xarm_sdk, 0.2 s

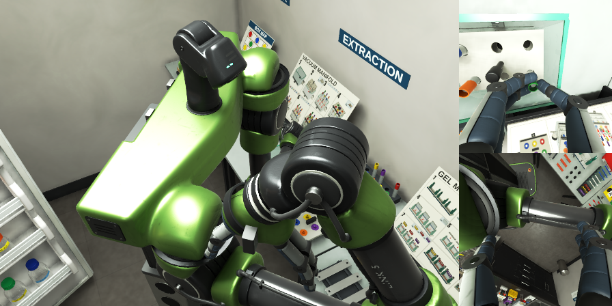R 210 -267 1637, 0 0 -100, 100 0 0, 126, tips 0 -75 146, 12 74 147, -12 74 147. L 68 663 923, -9 18 -98, -56 81 20, 2, tips 0 10 144, 12 -6 145, -12 -12 146. Base. Camera 290 -540 2148, -26 66 -71, 95 30 -7
right.set_servo_cartesian([210.2, -267.0, 1636.6, -179.9, 0.0, 90.0])
right.set_gripper_position(850)
right.move_thumb(0.0, -74.8, 145.6)
right.move_index(11.5, 73.6, 146.7)
right.move_middle(-11.5, 73.6, 146.7)
left.set_servo_cartesian([68.4, 663.0, 922.6, 168.3, 1.5, -145.7])
left.set_gripper_position(12)
left.move_thumb(0.0, 9.7, 143.6)
left.move_index(11.5, -6.0, 144.8)
left.move_middle(-11.5, -12.3, 146.0)
base.move(0.0, 0.0, 0.0)

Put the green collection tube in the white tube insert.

right.set_servo_cartesian([209.7, -267.5, 1636.6, -179.9, 0.0, 90.0])
left.set_servo_cartesian([67.7, 663.4, 918.2, 168.3, 1.5, -154.7])
left.set_gripper_position(0)
left.move_thumb(0.0, -10.3, 132.7)
left.move_index(11.5, 4.7, 139.7)
left.move_middle(-11.5, 6.0, 137.8)
base.move(0.0, -0.1, 0.0)
